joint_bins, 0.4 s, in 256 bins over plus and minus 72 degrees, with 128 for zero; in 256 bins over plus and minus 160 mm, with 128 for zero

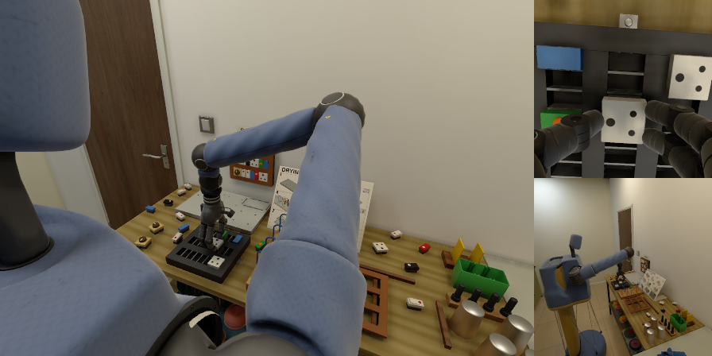R joints 108 -1 -112 103 -65 14 12, 619 207 71, -1 0 -100, -100 -2 1, 39, tips 0 -31 176, 15 31 178, -15 31 178. Torso joints 690. Base. Camera -19 -268 738, 82 34 -45, 39 -92 2

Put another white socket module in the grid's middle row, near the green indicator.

126 127 126 127 129 126 128 41 128 128 128 128 128 128 128 128 128 128 128 128 128
